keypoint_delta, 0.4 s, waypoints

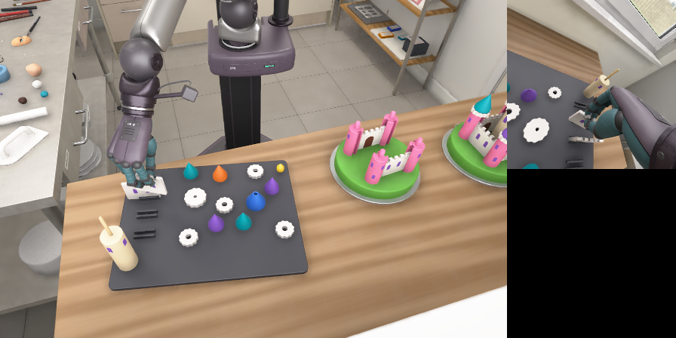R -225 559 458, 0 100 -1, -24 -1 -97, 1, tips 15 38 124, 24 53 125, 5 54 125, -9 40 59, -21 40 53. Camera 678, -1 76 65, 100 1 0

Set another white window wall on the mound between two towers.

R600440521502500492498500504t502519492i497490496m500491495r500500500l500500500
